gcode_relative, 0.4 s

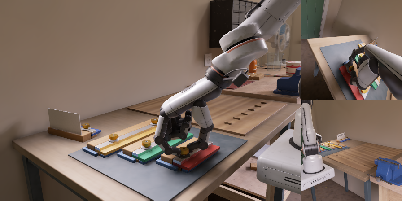R 305 383 35, 0 -1 -100, 87 49 -1, 1, tips 12 50 155, 37 81 157, 9 63 98, -14 58 88, -31 58 79. Camera -38 858 317, 67 -71 -24, -73 -68 -4

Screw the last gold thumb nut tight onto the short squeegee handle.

G91 G1 X0.0 Y0.1 Z0.0 A0.0 B0.0 C0.0 S0.0
M100 (thumb) 7.0 -2.8 -1.8
M100 (index) -5.6 1.9 -0.5
